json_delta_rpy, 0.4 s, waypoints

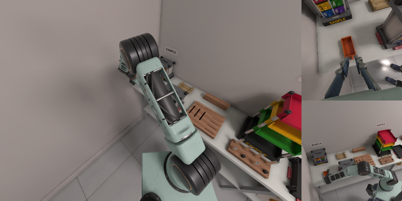R 633 154 51, 32 -37 -87, -74 -67 1, 24. Base. Camera -4 131 647, 63 -3 -78, -6 -100 0

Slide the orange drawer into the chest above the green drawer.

{"arm": {"position": {"x": 0.0, "y": -1.1, "z": -44.8}, "rotation": {"roll": 0.2, "pitch": 0.1, "yaw": 0.8}}, "base": {"forward": 0.1, "left": 0.1, "turn_left": 0.0}}
